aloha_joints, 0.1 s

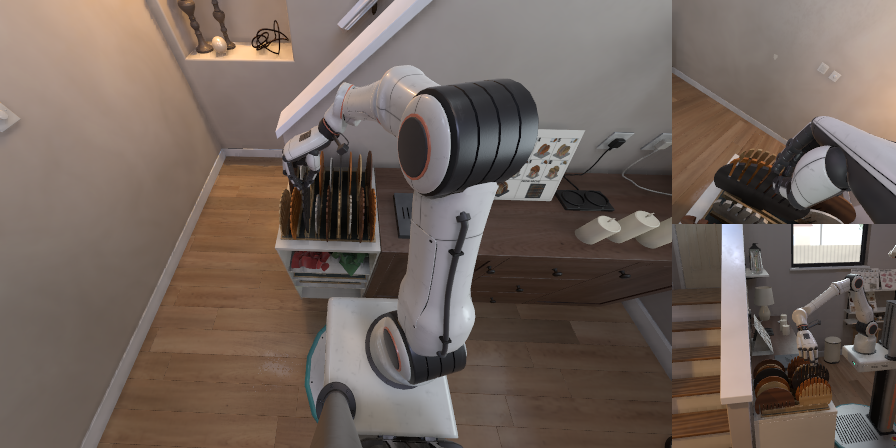R joints -15 20 100 26 73 -117, 534 287 250, -8 6 -100, 0 100 6, 0, tips 21 55 176, 34 75 178, 9 77 177, -14 57 85, -30 57 76. Torso joints 578. Base. Camera 12 160 811, 54 2 -84, 3 -100 0
[-0.261, 0.341, 1.743, 0.456, 1.277, -2.044, 0.00, 0.021, 0.055, 0.176, 0.034, 0.075, 0.178, 0.009, 0.077, 0.177, -0.014, 0.057, 0.085, -0.030, 0.057, 0.076, 0.578, 0.000, 0.000, 0.000]

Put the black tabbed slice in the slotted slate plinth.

[-0.263, 0.293, 1.668, 0.367, 1.389, -1.975, 0.00, 0.022, 0.067, 0.172, 0.032, 0.069, 0.176, 0.009, 0.072, 0.175, -0.014, 0.058, 0.082, -0.030, 0.058, 0.074, 0.578, 0.000, 0.000, 0.000]
